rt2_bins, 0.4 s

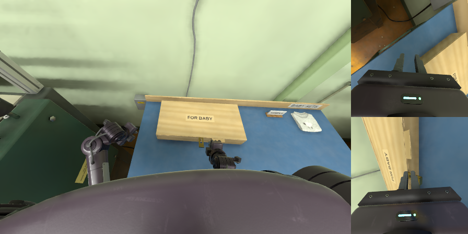R 330 -230 135, 67 -12 -74, -73 12 -68, 7. L 422 208 163, 37 -7 -93, 64 -70 31, 28. Base. Head -6 57. Camera 121 -7 784, 54 -5 -84, -10 -100 0

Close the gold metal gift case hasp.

0 135 150 121 134 161 129 255 128 128 128 128 128 128 191 128 128 128 128 128
